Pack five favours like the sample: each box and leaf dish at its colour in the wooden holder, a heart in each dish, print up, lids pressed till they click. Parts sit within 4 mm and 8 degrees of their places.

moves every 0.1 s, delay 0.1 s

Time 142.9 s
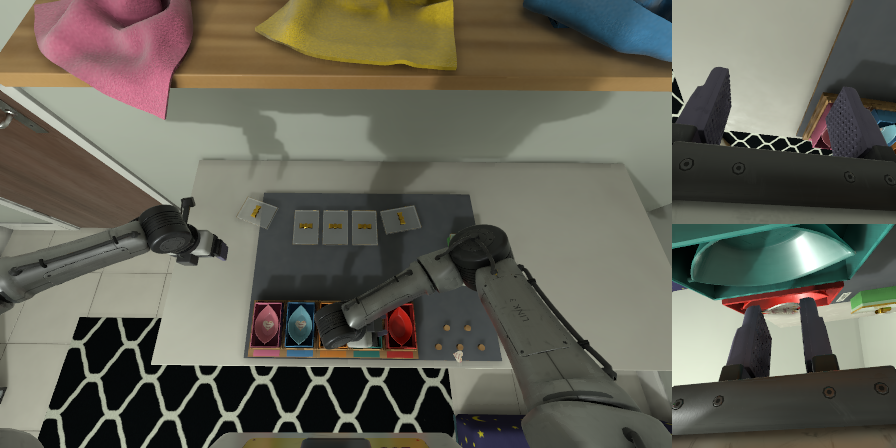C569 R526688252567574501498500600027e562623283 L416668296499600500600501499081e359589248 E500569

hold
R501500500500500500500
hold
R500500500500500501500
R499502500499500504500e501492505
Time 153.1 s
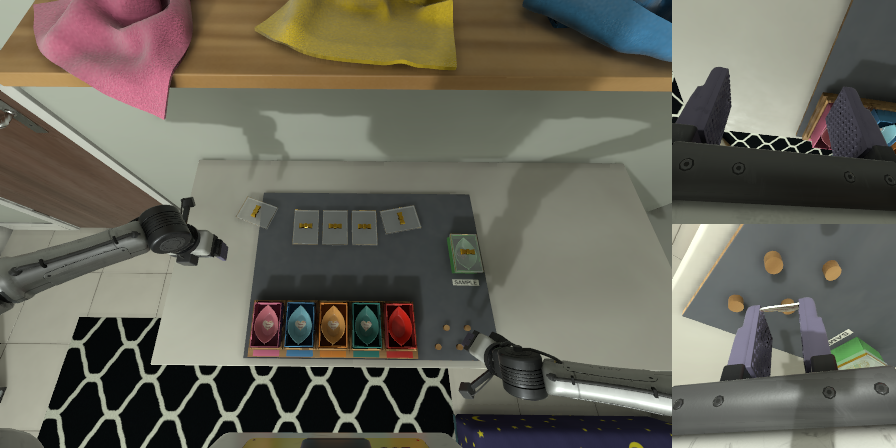C569 R586690241497597523415485551026e648590223 L416668296500600500600500499081e358589248 E500569

R448493515515461503500
R449494515517462502500
R450496514519463501500
R452498514521464499500
R456501513522465498500e482524518
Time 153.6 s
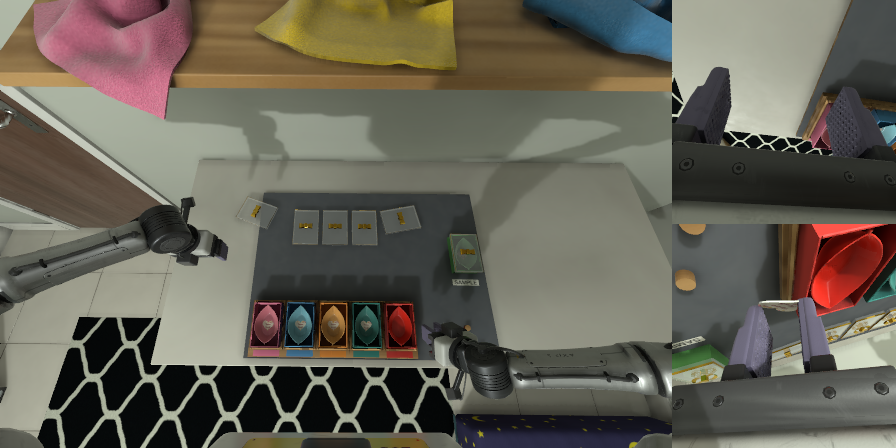C569 R558686249470587538405478476025e640602236 L416668296500600500600500499081e358589248 E500569

R465504510522469498500e484521512
R476507507520475498500
R487506503513485499500
hold
hold
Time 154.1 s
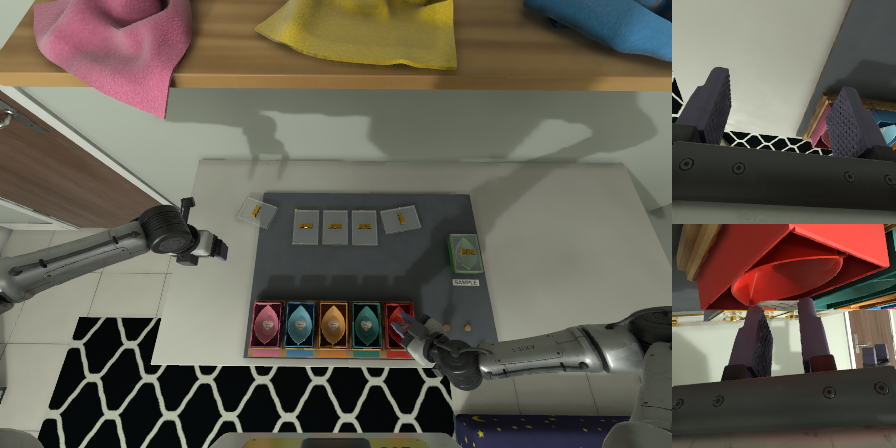C569 R541689254451573548431500428025e632612243 L416668296500600500600500499081e359589248 E500569

hold
hold
hold
R499501500503499500500
R499503500506498500500
R499507500505499500500
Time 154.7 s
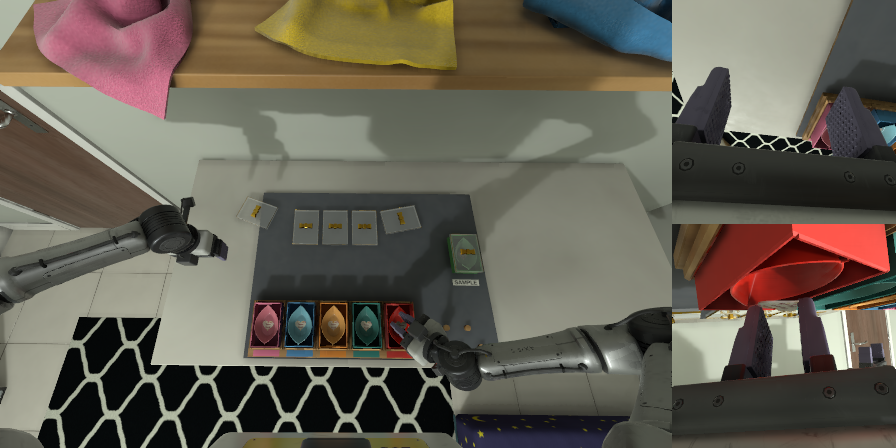C569 R541689254450572549431501428025e632612243 L416668296500600500600500499081e358589248 E500569

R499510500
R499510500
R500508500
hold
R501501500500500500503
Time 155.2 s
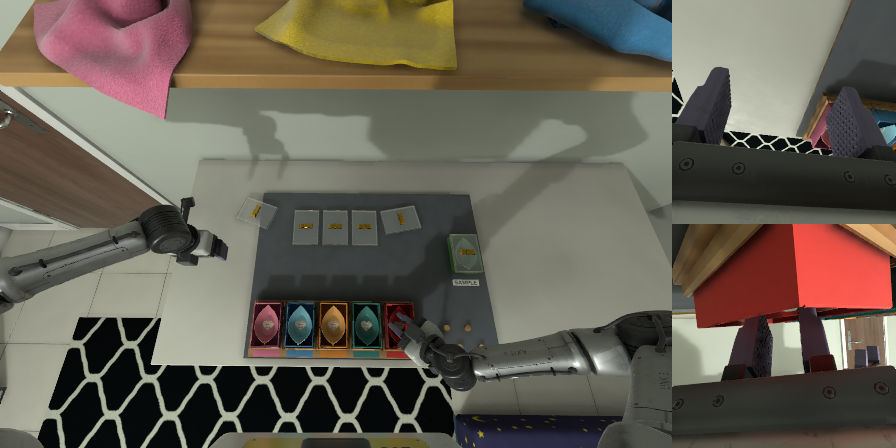C569 R541693254450570551431504427025e631616242 L416668296500600500600500499081e358589248 E500569

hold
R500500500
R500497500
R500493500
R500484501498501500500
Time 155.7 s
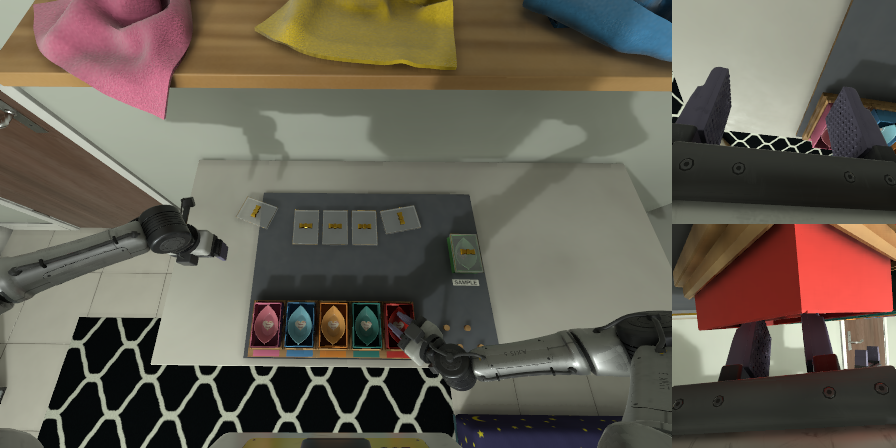C569 R541693254450570551431504427028e631615242 L416668296500600500600500499081e358589248 E500569

R499476505496502499530
R495480523489507498500
R490489542482512497500e485485541
R486496552481514497500e476485550
R486501553482514496500
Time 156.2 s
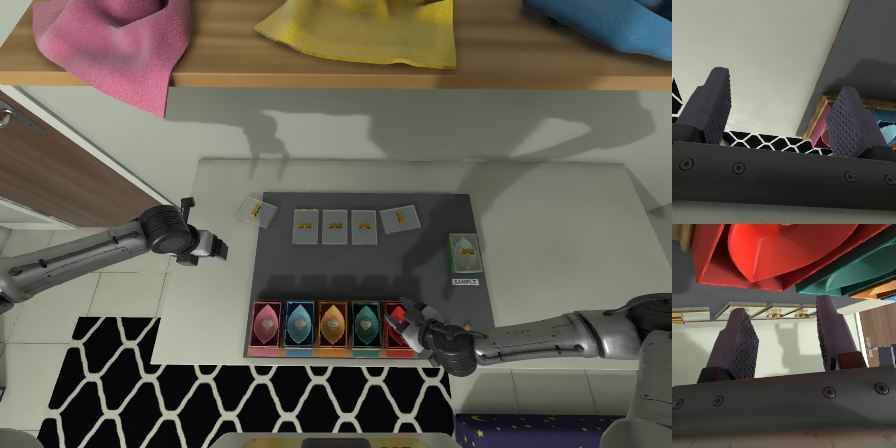C569 R538684267458580542423493437058e627607257 L416668296500600500600500499081e358589248 E500569

R487504551483514495500
R487505552485513494500
R487506552486513494500
R487508551486514494500
R487509551486515493500
